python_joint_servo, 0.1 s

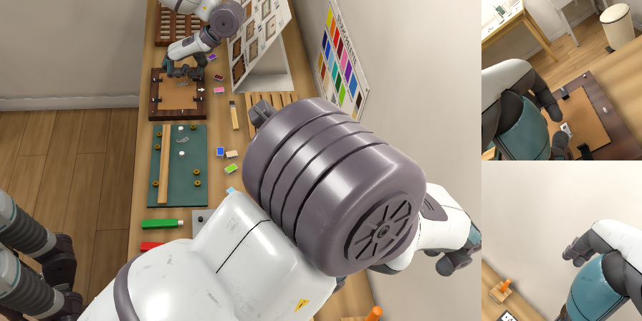R joints 26 75 20 111 76 -95 16, 518 -570 541, 0 0 -100, 100 0 0, 119, tips 21 -14 152, 30 130 154, 6 130 155. L joints 82 47 -105 86 -83 99 25, 535 358 44, -4 2 -100, 97 -25 -4, 6, tips 24 -39 134, 26 -77 136, 9 -54 93. Torso joints 564. Base. Camera 285 -734 988, 25 60 -76, 94 -34 4
right.servo_j([0.446, 1.303, 0.348, 1.944, 1.335, -1.662, 0.271])
right.gripper.move(0.119)
right.move_thumb(0.021, -0.014, 0.152)
right.move_index(0.030, 0.130, 0.154)
right.move_middle(0.006, 0.130, 0.155)
left.servo_j([1.426, 0.829, -1.832, 1.499, -1.446, 1.719, 0.436])
left.gripper.move(0.006)
left.move_thumb(0.024, -0.039, 0.134)
left.move_index(0.026, -0.077, 0.136)
left.move_middle(0.009, -0.054, 0.093)
torso.move(0.564)
base.move(0.000, 0.000, 0.000)

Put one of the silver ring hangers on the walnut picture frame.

right.servo_j([0.447, 1.304, 0.349, 1.945, 1.335, -1.663, 0.272])
left.servo_j([1.401, 0.855, -1.783, 1.447, -1.326, 1.673, 0.581])
left.move_index(0.026, -0.076, 0.136)
